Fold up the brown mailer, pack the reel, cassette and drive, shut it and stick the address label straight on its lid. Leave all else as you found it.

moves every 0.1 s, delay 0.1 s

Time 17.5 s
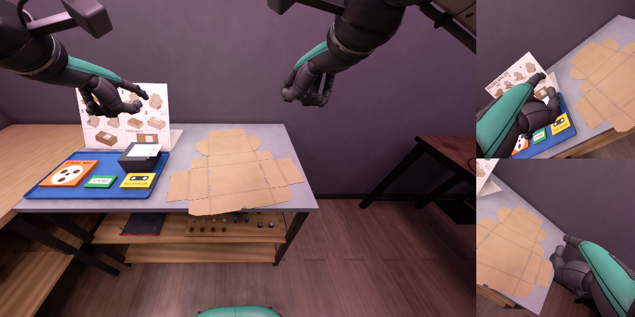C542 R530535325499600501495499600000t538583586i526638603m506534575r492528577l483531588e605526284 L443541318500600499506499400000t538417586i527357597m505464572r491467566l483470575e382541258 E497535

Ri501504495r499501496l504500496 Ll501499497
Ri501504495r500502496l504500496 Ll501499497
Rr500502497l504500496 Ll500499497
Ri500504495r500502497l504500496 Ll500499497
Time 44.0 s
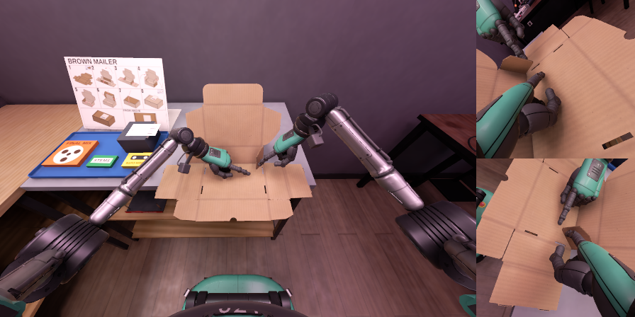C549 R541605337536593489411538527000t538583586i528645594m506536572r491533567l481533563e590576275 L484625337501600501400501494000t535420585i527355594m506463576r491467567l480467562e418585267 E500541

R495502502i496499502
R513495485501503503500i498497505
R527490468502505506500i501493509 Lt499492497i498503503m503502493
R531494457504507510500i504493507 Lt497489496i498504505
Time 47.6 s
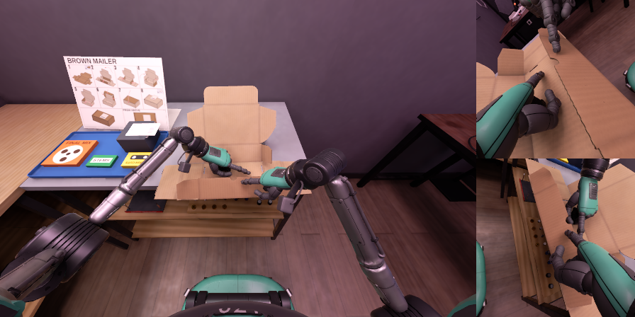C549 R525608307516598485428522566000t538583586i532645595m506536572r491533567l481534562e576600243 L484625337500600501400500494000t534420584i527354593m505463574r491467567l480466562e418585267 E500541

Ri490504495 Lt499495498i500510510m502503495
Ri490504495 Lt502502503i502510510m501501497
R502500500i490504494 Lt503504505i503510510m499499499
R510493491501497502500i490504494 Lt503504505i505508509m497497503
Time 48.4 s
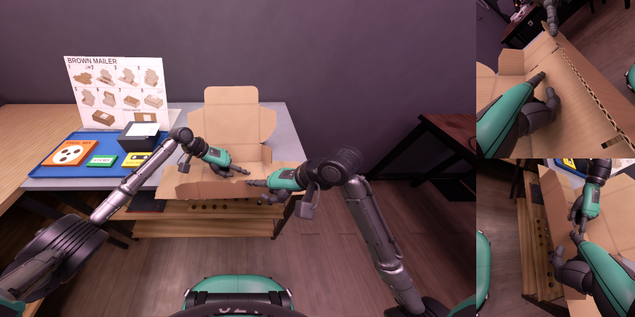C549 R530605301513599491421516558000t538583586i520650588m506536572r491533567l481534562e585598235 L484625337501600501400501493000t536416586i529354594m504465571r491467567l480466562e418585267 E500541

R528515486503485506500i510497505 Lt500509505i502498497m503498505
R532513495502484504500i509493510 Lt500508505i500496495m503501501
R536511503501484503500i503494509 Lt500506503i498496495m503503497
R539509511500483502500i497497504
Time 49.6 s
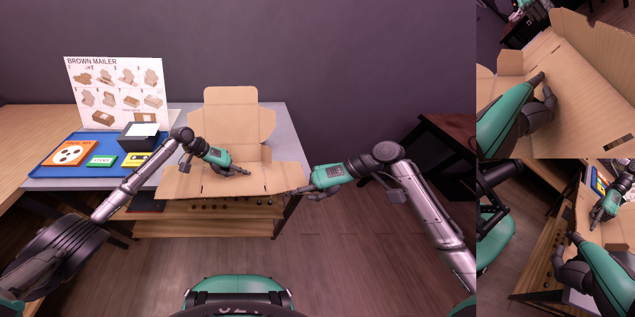C549 R563615314507600499401507508000t538583586i528644597m506536572r491533567l481534562e602587239 L484625337500600501400500494000t533414583i527353593m504464569r491467567l480466562e418585267 E500541

R479493526i496500500 Lt502501502i501497495m502498509
R472496520i495501500 Lt500501499i501498497m502497507
R468499514i495501499 Lt499503501i500501502m501497505
R467501504i497502498 Lt499506504i499502503m500496502
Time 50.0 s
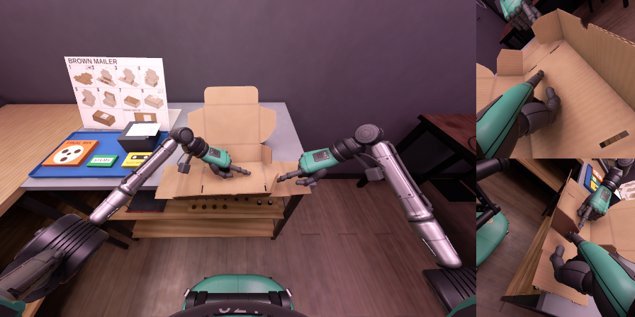C549 R556612325507600499401507508000t538583586i525643598m506536572r491533567l481534562e598587251 L484625336500600501400500494000t536417586i528351590m507465575r491467567l480466562e417585267 E500541

R467503495i501502497e485509502 Lt499504501i499503504m498496499
R469505488i505503495 Li499503504m497497498
R474507484i509503495 Lt499502500i499503504m497498498
R484505488i510503495 Lt498501498i499505506m497500498
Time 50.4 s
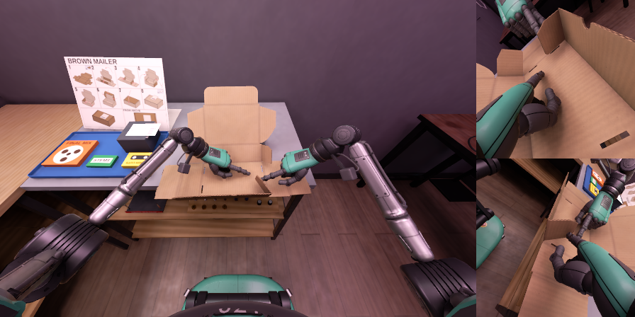C549 R542613323507600500401507508000t538583586i524644597m506536572r491533567l481534562e592590252 L484625337500600501400500494000t534420584i527353592m506462572r491467567l480466562e417585267 E500541

R497501496i508503495 Lt498499496i498506507m498503500
R519498504500502501500i503503495 Lt498497494i498506507m500504500
R540496507500505502500i496504495 Lt499497498i497508509m502504501
R551498503500508504500i490504495 Lt502498503i496509510m503503502
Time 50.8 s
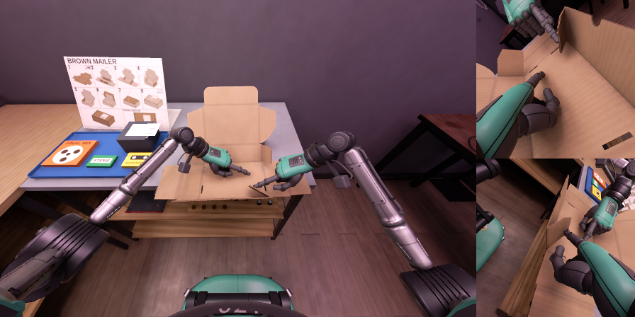C549 R541613321506600500401506510000t538583586i534645594m506536572r491533567l481534562e593591250 L484625336501600501400501494000t532419580i528354594m504465571r491467567l480466562e418585267 E500541

R551502495501511506500i492503496e516498469 Lt503499505i497510510m503501502
R545507483501514508500i498499501e511502455 Lt503500505m503498501
R536511473502515508500i501497504e504504444 Lt502500503i499510510m501496500
R524513464503516508500i502495506e494505436 Lt502500502i501509509m499495501
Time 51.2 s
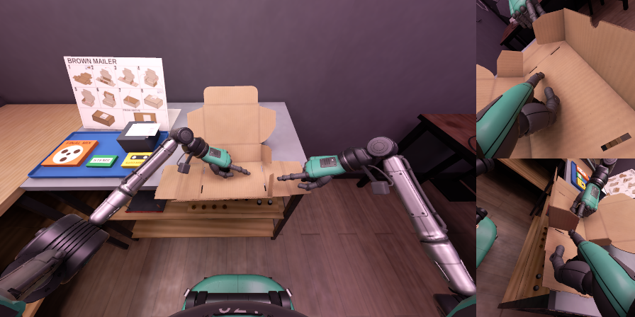C549 R561614319498600501403498524000t538583586i525648591m506536572r491533567l481534562e599589238 L484625336502600500400502494000t535417584i525355595m507467573r491467567l480466562e418585267 E500541

R513516458503516509500e483506431 Lt500501500i503507508m497494501
R507521457503516509500e472504431 Lt498501499i504506507m497495502
R503528462504515508500 Li504505507m497497503
R497537477504513507500 Lt500499500i503506507m498501505
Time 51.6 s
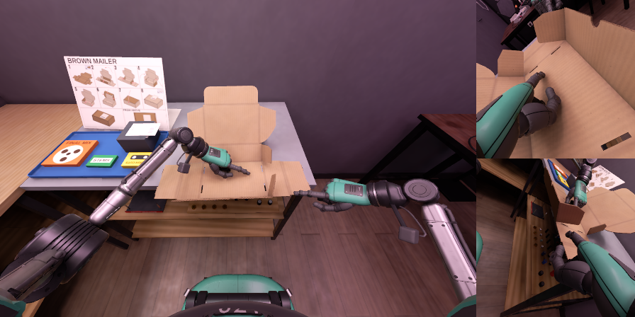C549 R568620303485599507412484545000t538583586i527643597m506536572r491533567l481534562e594592210 L484625337501600501400501494000t535418585i528355594m505461571r491467567l480466562e418585267 E500541

R490543495503511506500 Lt502499501i500508510m499503503
R482530518502507503500 Li498506507m501504500
R477511533501503501500 Li497505506m503505498
R483493527500501500500 Lt501500501i496502503m503505496
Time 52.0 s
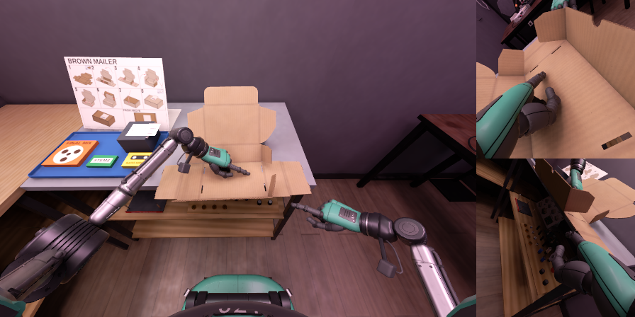C549 R564635300479597515422474557000t538583586i527643597m506536572r491533567l481534562e582594199 L484625337501600501400501493000t536417585i529355595m504464574r491467567l480466562e418585267 E500541

R493483513500500500500 Li496501502m504503495
R498473509500494500500i500501499 Lt499501500i497500500m502499495
R497469514500489500500i500502498e516502527 Lt498503501i498498496m500497498
R492470519500485500500i500503497 Lt499506504i500497495m497495502
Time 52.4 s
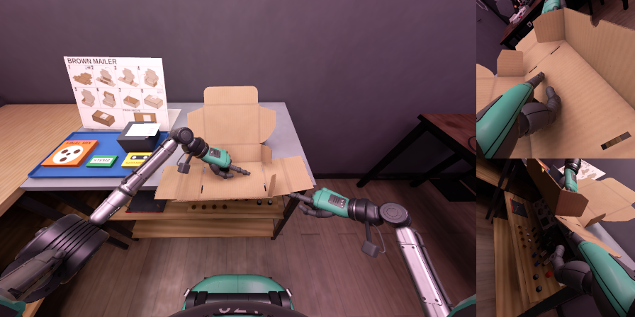C549 R559627308478597514420474554000t538583586i527642599m506536572r491533567l481534562e586596211 L484625336501600501400501494000t536416584i525354593m508467569r491467567l480466562e418585267 E500541

R486474521500484500500i499504495 Lt500507505i502497495m497495503
R480478520499485497500i499505494 Lt500507505i503497495m497496504
R474481517497487495500i499506492 Lt500506503i504497495m497497506
R470486512496490492500i499507491
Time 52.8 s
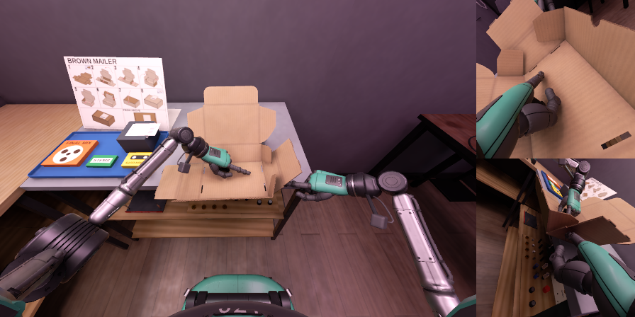C549 R553617315479597509409478536000t538583586i526643597m506536572r491533567l481534562e591595228 L484625336500600501400500494000t535420584i527352591m505463569r491467567l480466562e417585267 E500541

R473491508496494490500i500505492 Lt499495499i499501502m502502504
R491497503499498496500i502503495 Lt497492496
R511502498502502505500i504501498 Lt495489494m503502503
R522509493503505510500i505498502 Lt498496498i499501501m503501502
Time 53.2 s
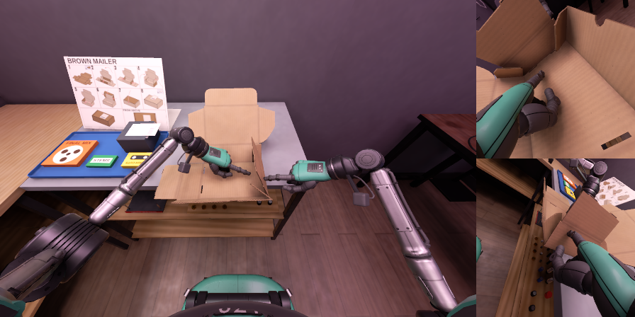C549 R547614317486599504405486529000t538583586i525647592m506536572r491533567l481534562e592595233 L484625336500600501400500494000t533416582i527353592m506466573r491467567l480466562e418585267 E500541

R524514489503507510500i505495507 Lt502502504i499500500m502499501
R522516486502508506500i503496505 Lt504505507i500499498m501497500
R519515484501508502500i500496505 Lt504504505i502497495m499496500
R512510489500505499500i497498503 Li503497495m497495501
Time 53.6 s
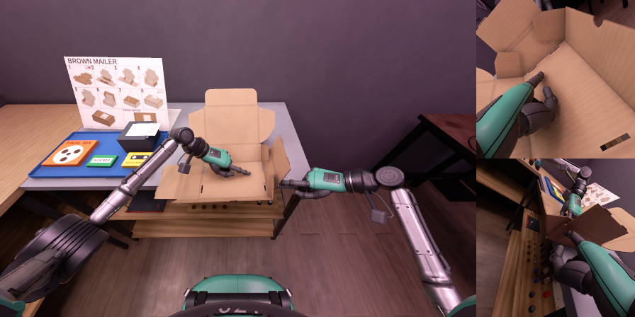C549 R554618314476597509411474537000t538583586i530643597m506536572r491533567l481534562e591595222 L484625336500600501400500494000t533415583i526353592m508466573r491467567l480466562e417585267 E500541

Ri496501500 Li504497495m497495501
R501501501i497502498 Lt499503501i502498497m497497502
Lt499506503i499501501m498500503
R502499498i500504495 Lt500507504i498502503m500502503
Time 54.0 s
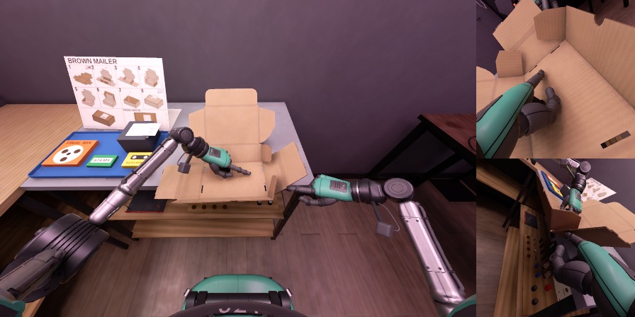C549 R558621310477597511412474540000t538583586i527642599m506536572r491533567l481534562e591595217 L484625337500600501400500494000t535418585i529351589m504462571r491467567l480466562e418585267 E500541

R510494482499500498500i501504495e500497484 Lt500507504i498504506m502503502
R519487467497499495500i501504495 Lt500505502i499504506m503503502
R521476469496494492500 Lt499503500i499504505
R519466482496489491500i500499500 Lt499500498i499501502m503501501
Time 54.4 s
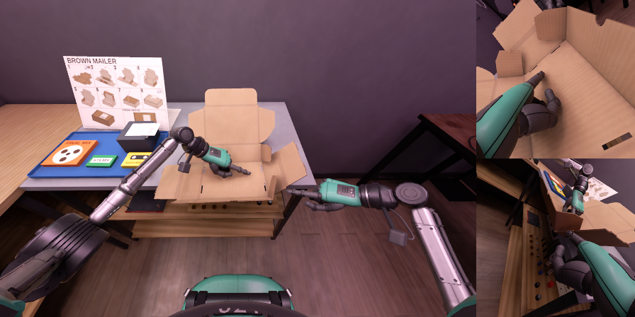C549 R563617302481598509411479540000t538583586i527646594m506536572r491533567l481534562e594592210 L484625336500600500400500494000t533421583i527353593m506466573r491467567l480466562e418585268 E500541

R513458497496486490500i500500501 Lt498497496i500501500m502499499
R507452507496485491500i500498502
R501448514497485491500e539472550 Lt503496502i502505505m497497498
R495449517497487492500e538463551 Lt503498504i502508509m497496499
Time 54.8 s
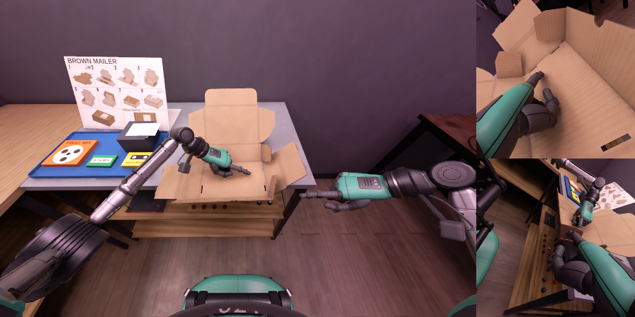C549 R568602300492600503404491525000t538583586i527645595m506536572r491533567l481534562e603586220 L484625336500600501400500494000t532419580i526353592m508466572r491467567l480466562e418585267 E500541

R480464521498490492500 Lt503499505i503506507m497496500
R464481524499493493500 Lt502500503i502504505m498497502
R452493524499495495500 Lm499498504
R448497523500497497500 Li499503505m500500506
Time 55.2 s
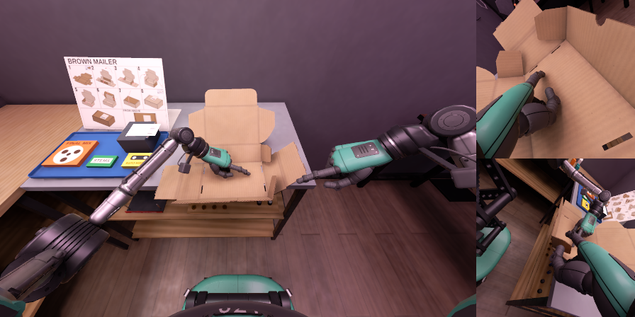C549 R561587307504600499401504510000t538583586i527644596m506536572r491533567l481534562e614574241 L484625337500600501400500494000t535417585i529354593m504462570r491467567l480466562e418585267 E500541

R446499521 Lt499500499i497503505m502501505
R447501521 L498506498t500499500i496504506m503501504
R453509523 L492491497499499503500t501500501i495507509m503502503
R460517526500499502500 L483474497499498505500t501500501i496504505m502502500
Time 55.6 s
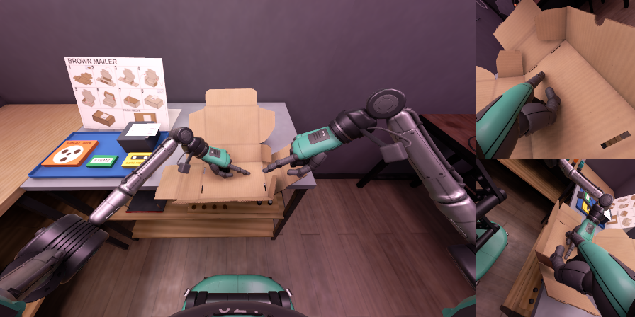C549 R538586317508600499401508507000t538583586i527644596m506536572r491533567l481534562e602577263 L484625336500600500400500494000t535417585i526354594m506464575r491467567l480466562e417584267 E500541

R463522526501498502500 L470468499500498507500t501500501i499500500m500501497
R464525523 L459474501500499509500i502497496
R465528520501499502500 L452483502499499510500i503498497m498499498
R465530519501499503500 L450487504498498509500
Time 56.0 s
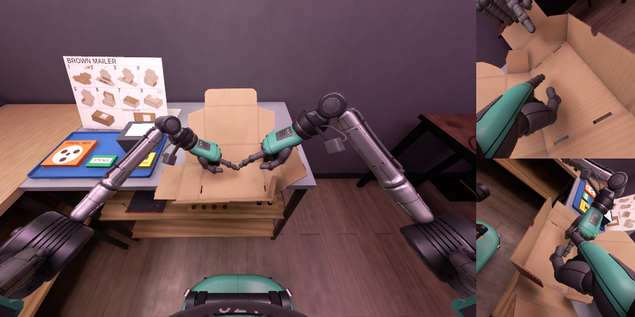C549 R525594325507600499400507506000t538583586i527644596m506536572r491533567l481534562e593579269 L472615335492600500401492492000t537417586i524356597m507465573r491467567l480466562e410580267 E500541

R466532517501499503500 L450490504499498507500i501501500
R468535514501499502500 L450492504499498506500
R478539508501499502500 L450492504499498507500
R489541502501499503500 L450492506499499508500
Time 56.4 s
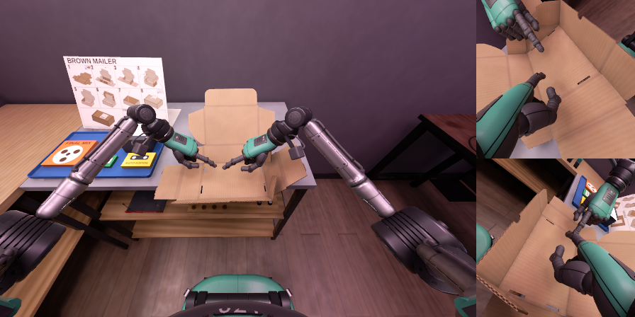C549 R512606332505600499400505504000t538583586i527644596m506536572r491533567l481534562e583582273 L451610337482598498402482489000t537417586i526357597m506465572r491467567l480466562e402575265 E500541

R497535499 L451493508499499508500
R499526499 L452494509499500509500i500500501
R499520499 L452495510499500510500
R499518500 L455496511499500509500
